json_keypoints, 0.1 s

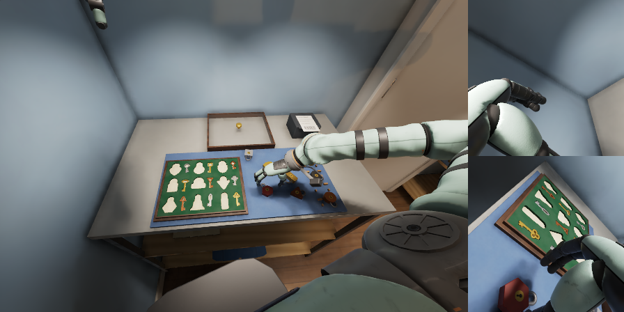R 346 -276 66, 1 0 -100, 47 88 0, 59, tips 13 4 104, 20 75 105, 6 75 105. L 479 27 515, 13 15 -98, -98 -10 -15, 81, tips 13 10 103, 18 -89 104, 3 -90 105. Base. Head -22 45. Camera 109 -33 564, 60 -27 -75, -38 -93 3
{"right": {"points": [345.0, -275.6, 186.3, 327.3, -310.5, 66.3, 364.2, -240.9, 66.4], "thumb": [13.1, 3.6, 104.1], "index": [20.1, 75.0, 105.3], "middle": [6.0, 75.1, 105.1]}, "left": {"points": [463.6, 9.3, 632.9, 429.7, 21.6, 507.9, 528.7, 32.1, 522.6], "thumb": [12.7, 10.3, 103.3], "index": [17.8, -89.0, 104.3], "middle": [3.4, -89.5, 105.2]}, "base": [0.0, 0.0, 0.000], "head": [-0.388, 0.780]}

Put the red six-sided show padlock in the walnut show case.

{"right": {"points": [344.1, -276.8, 184.7, 326.0, -311.8, 64.7, 363.1, -242.1, 64.7], "thumb": [13.1, 3.4, 104.0], "index": [20.1, 75.0, 105.4], "middle": [5.0, 75.1, 105.1]}, "left": {"points": [463.6, 9.3, 632.9, 429.8, 21.4, 507.9, 528.8, 32.0, 522.6]}}
